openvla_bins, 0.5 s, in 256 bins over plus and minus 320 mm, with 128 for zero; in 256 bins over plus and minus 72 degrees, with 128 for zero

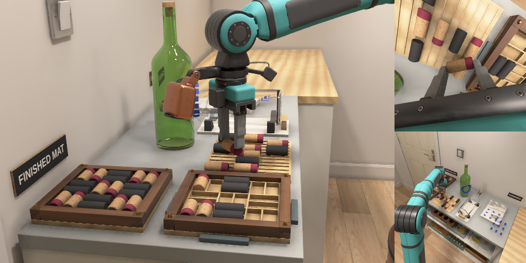R 73 15 971, 4 95 32, 47 26 -84, 49. Camera 405, -3 -95 -32

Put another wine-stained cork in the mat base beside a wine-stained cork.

115 140 100 130 177 145 91
